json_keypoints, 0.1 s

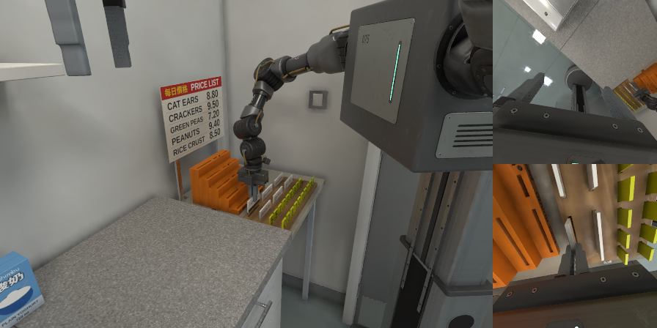R 359 -411 875, 0 1 -100, -87 49 0, 5. L 564 220 1422, 0 0 -100, 0 -100 0, 110. Base. Camera 405 584 1435, -2 -92 -38, -100 3 -2
{"right": {"points": [358.7, -411.7, 995.1, 369.9, -417.2, 875.1, 348.3, -405.1, 875.1]}, "left": {"points": [563.7, 219.8, 1542.2, 563.6, 154.8, 1422.2, 563.5, 284.8, 1422.3]}, "base": [0.0, 0.0, 0.000]}

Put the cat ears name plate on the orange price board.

{"right": {"points": [372.3, -421.1, 1030.9, 381.3, -425.5, 910.9, 363.8, -415.7, 910.9]}, "left": {"points": [563.3, 219.9, 1542.3, 563.3, 155.0, 1422.3, 563.2, 285.0, 1422.4]}}
